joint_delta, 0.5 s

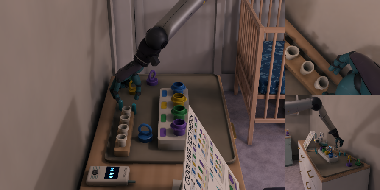R joints 18 77 39 66 99 -20 -136, 746 62 107, 0 1 -100, 98 17 0, 48, tips 15 16 124, 24 78 125, 6 78 125, -10 40 66, -21 39 59. Torso joints 891. Base. Camera 665 1368 839, 2 -87 -48, -100 0 -4

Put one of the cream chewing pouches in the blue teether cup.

R495518503477499500492500t500499500i500500500m500500500r500500500l500500500 B500500500
